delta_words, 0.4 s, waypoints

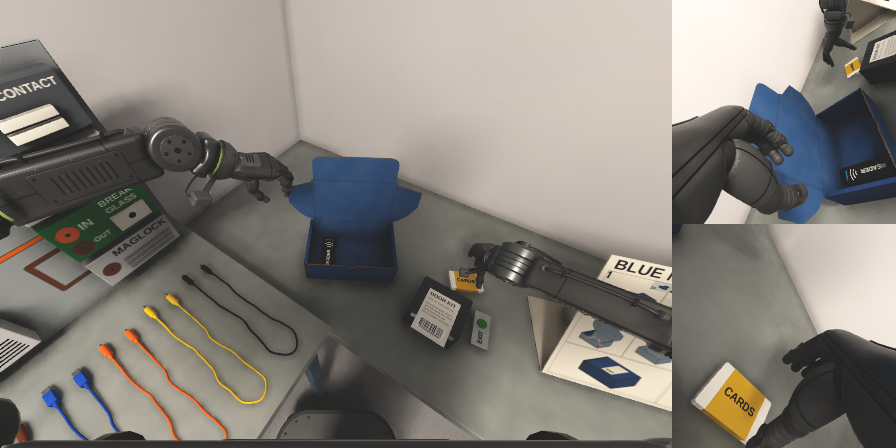R 361 588 341, 17 98 -2, 15 0 99, 78, tips 13 -6 105, 17 85 106, 3 85 106, -11 85 102, -23 83 88. L -125 372 390, 13 97 20, -93 18 -32, 29, tips 12 -18 104, 18 -60 105, 3 -60 105, -11 -61 102, -23 -63 92. Base. Head 0 50. Camera 665, 0 77 64, 100 0 0

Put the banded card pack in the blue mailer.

R down 13 away 1 ccw 1 close 6t500504500i500494500m500496500r500495500l500496502 L right 0 open 1t500500500i500499500m500500500r500500500l500500500 B500500500
